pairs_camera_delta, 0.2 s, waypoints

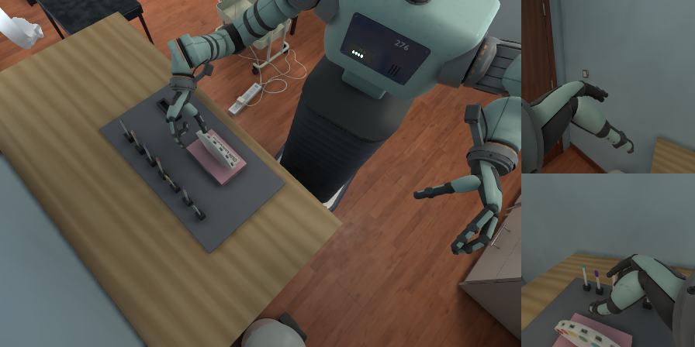R -170 -92 743, 43 80 42, -71 59 -38, 37, tips 13 6 104, 13 74 106, 5 37 63. L 280 72 466, -79 52 31, -22 -72 66, 81, tips 13 10 103, 18 -89 104, 3 -89 105. Base. Camera 829, 8 -39 -92

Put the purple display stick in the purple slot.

R: position x=-18 y=+29 z=-35 rotation rx=+1.8 ry=-0.9 rz=+0.5 grip=-16 thumb thumb_x=+0 thumb_y=+14 thumb_z=+0 index index_x=+0 index_y=-11 index_z=+0 middle middle_x=+0 middle_y=+0 middle_z=+1 | L: position x=+0 y=+1 z=+0 | base forward=+0 left=+1 turn_left=+0.0
